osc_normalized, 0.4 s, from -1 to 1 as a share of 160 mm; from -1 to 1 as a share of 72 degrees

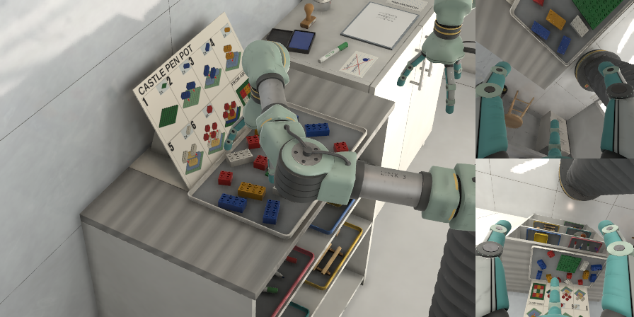R 437 -117 1077, 0 0 -100, 0 100 0, 142, tips 0 -82 147, 71 41 147, -71 41 147. L 552 330 1058, 0 0 -100, 0 -100 0, 142, tips 0 82 147, 71 -41 147, -71 -41 147. Base. Camera -393 1241 2171, 57 -50 -65, -66 -75 0

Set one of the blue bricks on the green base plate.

[-0.008, -0.011, 0.001, 0.000, 0.000, 0.000, -1.00, 0.000, 0.000, 0.000, 0.000, 0.000, 0.000, 0.000, 0.000, 0.000, -0.007, -0.010, 0.010, 0.000, 0.000, 0.000, -1.00, 0.000, 0.000, 0.000, 0.000, 0.000, 0.000, 0.000, 0.000, 0.000, 0.028, 0.023, 0.012]
